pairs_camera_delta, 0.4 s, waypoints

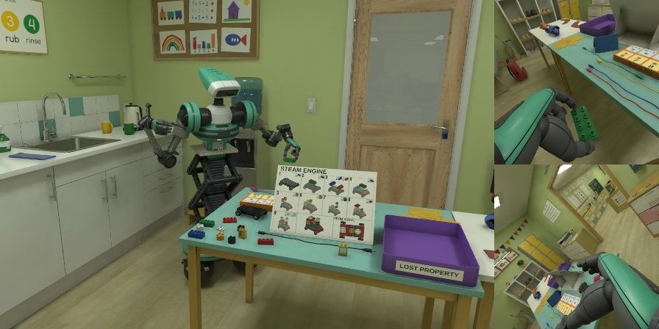R -404 -213 2039, 99 11 -6, -9 22 -97, 96, tips 15 -12 123, 21 106 124, 4 106 125, -13 107 122, -28 104 102. L 268 -34 2317, -25 96 -12, -81 -14 57, 37, tips 21 -11 125, 20 -83 126, 6 -45 63, -10 -43 56, -22 -42 51. Base. Camera 655, 1 -97 -23

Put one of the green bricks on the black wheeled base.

R: position x=+0 y=+0 z=+0 | L: position x=+0 y=+0 z=+0 grip=-15 thumb thumb_x=+3 thumb_y=-43 thumb_z=-13 index index_x=+0 index_y=+43 index_z=-14 middle middle_x=+0 middle_y=+0 middle_z=+0 ring ring_x=+0 ring_y=+0 ring_z=+0 little little_x=+1 little_y=+1 little_z=+0 | base forward=-22 left=-82 turn_left=-1.5
